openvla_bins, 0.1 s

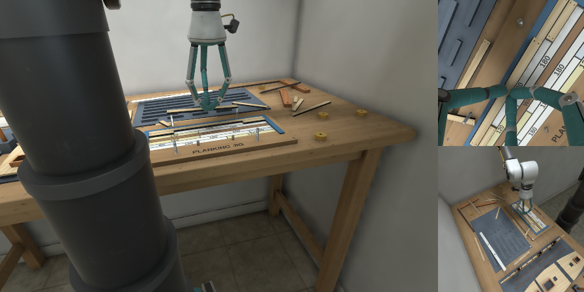R -26 -100 555, 0 83 55, 22 54 -81, 2, tips 0 -12 199, 3 3 199, -5 3 199. Base. Camera 1070, -6 -87 -49

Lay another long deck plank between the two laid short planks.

130 133 128 128 128 128 10 128 128 128 128 128 128 128 128 128 128 128 128
